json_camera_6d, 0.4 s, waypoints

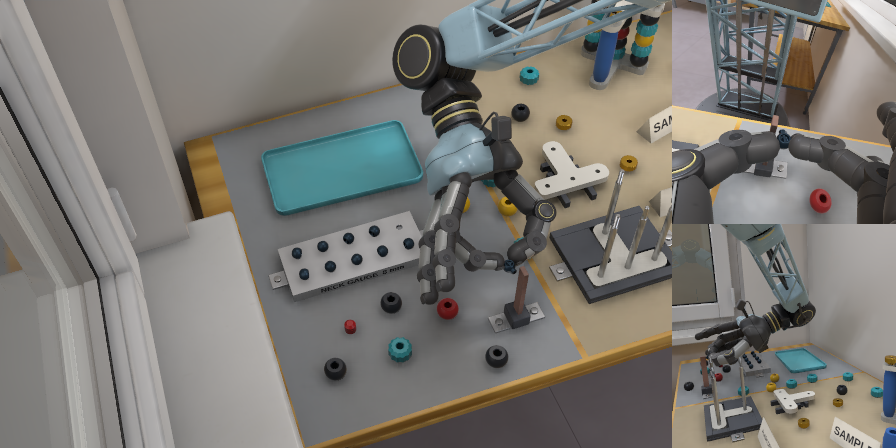R 204 47 1011, 28 92 -26, -94 21 -27, 7, tips 0 -16 158, 30 96 176, 0 14 160, -30 95 176. Base. Camera 1715, -8 -62 -78
{"arm": {"position": [0.204, 0.047, 1.011], "rotation": [0.196, -0.321, -0.927, -0.939, 0.211, -0.272], "gripper": 0.007, "thumb": [0.000, -0.016, 0.158], "index": [0.030, 0.096, 0.176], "middle": [0.000, 0.014, 0.160], "ring": [-0.030, 0.095, 0.176]}, "base": [0.000, 0.000, 0.000]}

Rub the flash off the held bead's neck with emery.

{"arm": {"position": [0.207, 0.049, 1.010], "rotation": [0.186, -0.345, -0.920, -0.942, 0.204, -0.267], "gripper": 0.000, "thumb": [0.000, -0.007, 0.152], "index": [0.030, 0.096, 0.176], "middle": [0.000, -0.001, 0.152], "ring": [-0.030, 0.096, 0.175]}, "base": [0.000, 0.000, 0.000]}
